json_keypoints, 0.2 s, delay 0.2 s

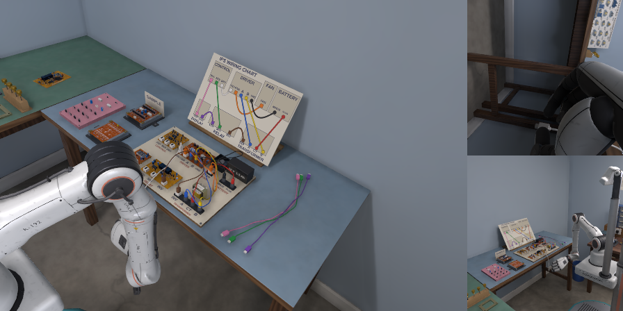R 530 58 671, 78 34 -53, -35 93 9, 8, tips 24 45 155, 25 88 157, 9 61 105, -14 57 94, -30 56 84. Base. Camera 114 -591 1719, 62 42 -66, 63 -77 11
{"arm": {"points": [437.0, 17.1, 733.9, 535.4, 45.1, 669.5, 525.6, 71.4, 672.1], "thumb": [24.3, 45.2, 154.9], "index": [24.8, 88.0, 157.0], "middle": [8.8, 61.4, 105.3], "ring": [-13.9, 57.2, 94.3], "little": [-30.4, 55.6, 84.3]}, "base": [0.0, 0.0, 0.000]}

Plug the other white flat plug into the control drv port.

{"arm": {"points": [444.9, 12.5, 723.5, 548.6, 42.9, 669.4, 538.6, 68.6, 671.8], "thumb": [24.4, 45.2, 154.8], "index": [24.8, 87.4, 156.8], "middle": [9.2, 61.7, 105.1], "ring": [-13.9, 57.2, 94.2], "little": [-29.7, 55.6, 83.9]}, "base": [-0.2, 0.1, 0.001]}
